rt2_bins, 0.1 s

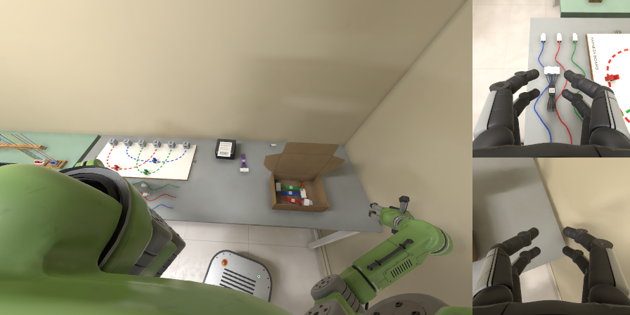R 508 -499 151, 63 -20 -75, -5 -97 22, 37, tips 18 -27 146, 18 27 147, -18 27 147, -18 -27 146. L 188 785 134, -14 63 -77, 97 23 0, 38, tips 18 27 147, 18 -27 147, -18 -27 146, -18 27 147. Base. Head 19 53. Camera 102 25 823, 57 19 -80, 32 -95 0

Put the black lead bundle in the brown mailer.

0 128 128 128 128 128 128 180 128 128 128 128 128 128 128 128 128 128 128 128 128 128 126 128 128 128 177 128 128 128 128 128 128 128 128 128 128 128 128 128 128 128 128 128
